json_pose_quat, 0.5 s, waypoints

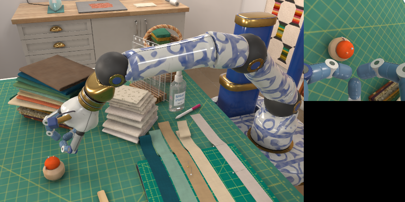R 93 -709 110, -20 -56 -81, -95 -10 30, 10, tips 0 -13 132, 11 6 132, -11 7 132. Camera 632 -639 545, -81 25 -54, 30 96 1
{"arm": {"position": [0.093, -0.709, 0.110], "rotation": [0.292, 0.735, -0.603, 0.105], "gripper": 0.010, "thumb": [0.000, -0.013, 0.132], "index": [0.011, 0.006, 0.132], "middle": [-0.011, 0.007, 0.132]}}

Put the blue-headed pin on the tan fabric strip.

{"arm": {"position": [0.087, -0.732, 0.082], "rotation": [0.300, 0.723, -0.613, 0.111], "middle": [-0.011, 0.006, 0.132]}}
